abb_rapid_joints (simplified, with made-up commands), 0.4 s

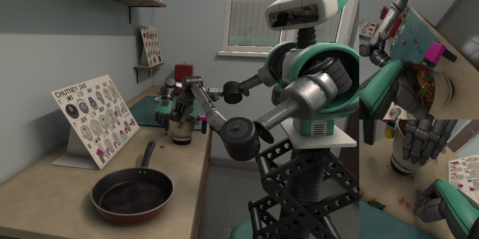R joints 56 23 -32 65 74 -88 -69, 581 -145 818, 0 0 -100, 3 100 0, 0, tips 15 38 124, 16 56 126, 6 44 74, -10 40 66, -21 39 59. L joints 60 26 -56 105 61 -70 -31, 491 -40 893, 30 1 -95, -4 100 0, 96, tips 14 20 118, 21 -112 121, 4 -108 123, -12 -105 122, -28 -103 103. Torso joints 225. Base. Camera 342 967 1244, 15 -94 -32, -99 -17 3
T_ROB_R: MoveAbsJ [56.5,23.2,-32.0,64.6,73.9,-87.7,-69.5], v10, fine, tool0;
T_ROB_R: g_MoveTo 0.0;
T_ROB_R: Set_thumb [14.8,37.9,124.0];
T_ROB_R: Set_index [16.4,55.9,125.6];
T_ROB_R: Set_middle [6.4,43.6,74.5];
T_ROB_R: Set_ring [-10.2,40.2,65.7];
T_ROB_R: Set_little [-21.2,39.0,59.4];
T_ROB_L: MoveAbsJ [59.9,26.5,-56.1,105.1,61.2,-69.8,-31.3], v10, fine, tool0;
T_ROB_L: g_MoveTo 96.0;
T_ROB_L: Set_thumb [14.3,20.3,117.9];
T_ROB_L: Set_index [20.6,-111.6,120.7];
T_ROB_L: Set_middle [3.9,-108.4,123.1];
T_ROB_L: Set_ring [-12.3,-105.3,121.8];
T_ROB_L: Set_little [-27.9,-103.1,102.9];
Set_torso [225.3];
Set_base [0.0,0.0,0.0];

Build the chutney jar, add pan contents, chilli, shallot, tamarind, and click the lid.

T_ROB_R: MoveAbsJ [56.6,23.1,-32.1,64.3,73.9,-87.7,-69.6], v10, fine, tool0;
T_ROB_R: Set_thumb [14.5,37.1,124.1];
T_ROB_R: Set_index [16.4,55.8,125.6];
T_ROB_R: Set_middle [6.4,43.6,74.6];
T_ROB_R: Set_ring [-10.3,40.1,65.7];
T_ROB_R: Set_little [-20.8,39.0,59.4];
T_ROB_L: MoveAbsJ [59.9,26.5,-56.3,104.9,61.1,-70.0,-31.5], v10, fine, tool0;
T_ROB_L: Set_thumb [15.1,10.3,121.5];
T_ROB_L: Set_index [20.6,-99.3,126.0];
T_ROB_L: Set_middle [3.9,-103.5,125.8];
T_ROB_L: Set_ring [-12.2,-101.6,121.8];
T_ROB_L: Set_little [-27.7,-101.0,103.6];
